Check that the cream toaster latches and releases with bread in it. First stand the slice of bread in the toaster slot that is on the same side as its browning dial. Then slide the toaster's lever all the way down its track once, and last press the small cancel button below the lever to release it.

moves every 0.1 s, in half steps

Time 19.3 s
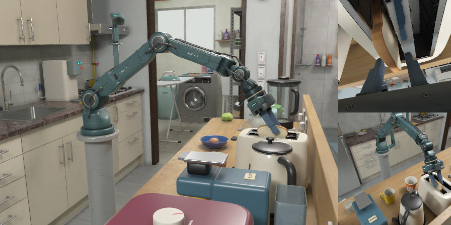C512 R591575517550582470551500586036

R490474504
R482456509
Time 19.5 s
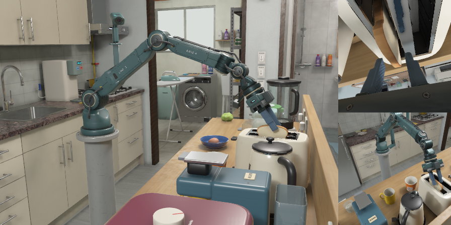C512 R589571517550581470551500586036

R473446519498502496464
R461454531492502490500
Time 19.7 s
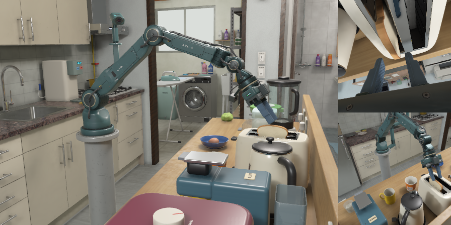C512 R587567519551581470552500586036

R449468542489504484500
R440484550487506480500
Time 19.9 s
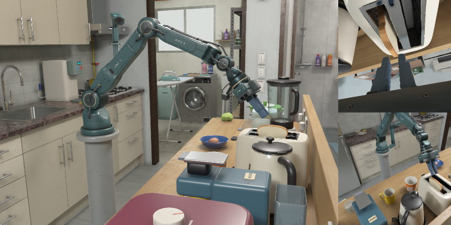C512 R580563524556575465553500585004

R436494558485506477500
R436506558485506477500
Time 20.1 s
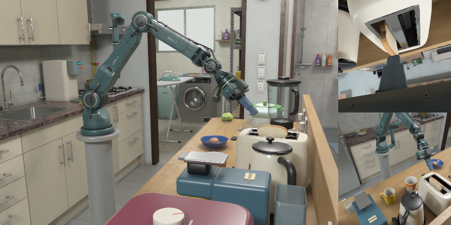C512 R573562531562567459555500584000

R436520554489504482500
R441538542492502488500
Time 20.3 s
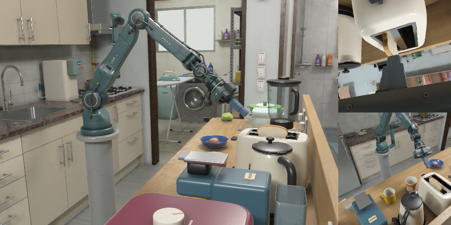C512 R566565536565562456556500583000

R447556530
R459564521
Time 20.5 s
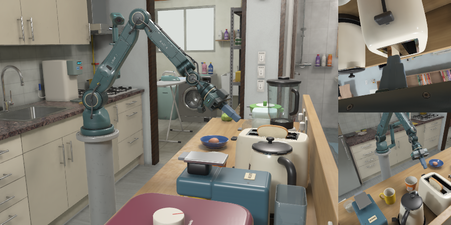C512 R561571539566560455556500583000

R476564513500500500500
R486560508
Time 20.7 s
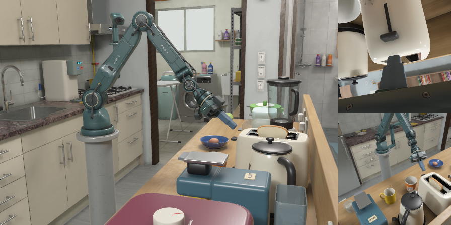C512 R559578540566560455556500583000

R496556502
R498556500
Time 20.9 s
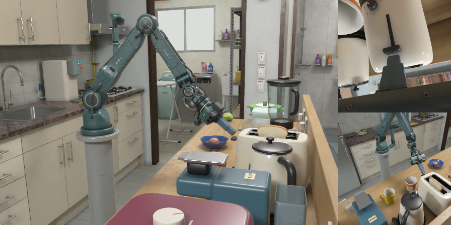C512 R559584540566560455556500583000

R500552500
R500552500
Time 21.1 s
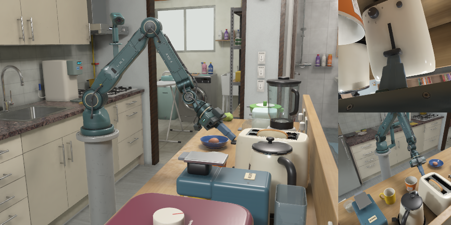C512 R559589540566560455556500583000

R500554500
R498554500
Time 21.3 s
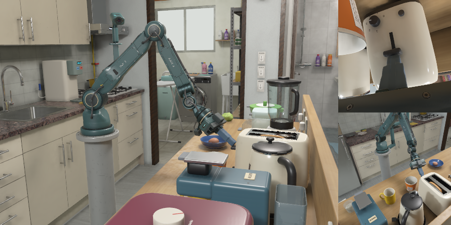C512 R559594540567559455556500583000

R498556502
R498550502
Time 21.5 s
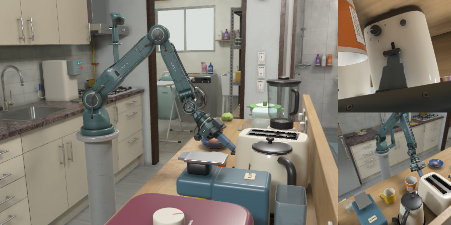C512 R559599540566560455556500583000

R498538500
R502518498
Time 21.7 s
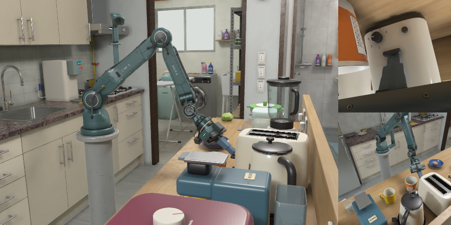C512 R559601540567559455556500583000

hold
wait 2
R490510508500502506500
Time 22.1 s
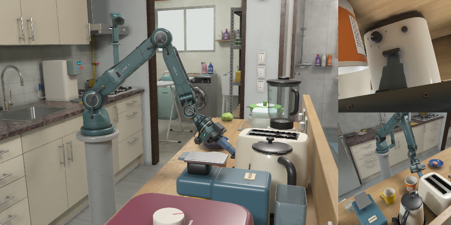C512 R559601540567559455556500583000

R481506517498502510500
R477510529493500516500
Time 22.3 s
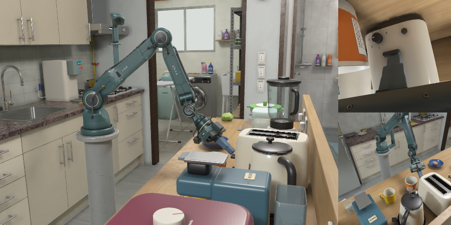C512 R557601542565560453557502582000

R481516537489500520500
R493532538487502522500
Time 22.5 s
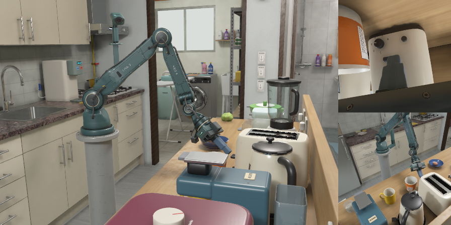C512 R555603546561563451556509582000

R507548532485502522500
R518552515487502518500
